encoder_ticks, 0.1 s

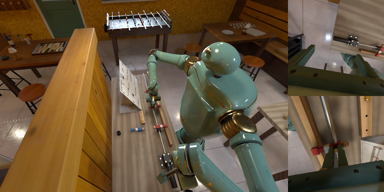R joints 90 52 -110 131 -135 88 -33, 328 -199 78, 0 1 -100, 100 0 0, 11. L joints 102 75 -70 119 165 -147 107, 359 359 333, 0 0 -100, 0 -100 0, 110. Torso joints 373. Base. Camera 506 453 926, -11 -67 -74, -99 17 -1
3069,2639,799,3544,515,3048,1669,11,3212,2898,1252,3403,3921,378,3265,110,373,0,0,2048

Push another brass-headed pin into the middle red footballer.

3069,2639,799,3542,515,3048,1668,28,3212,2898,1252,3403,3921,378,3265,110,373,0,0,2048
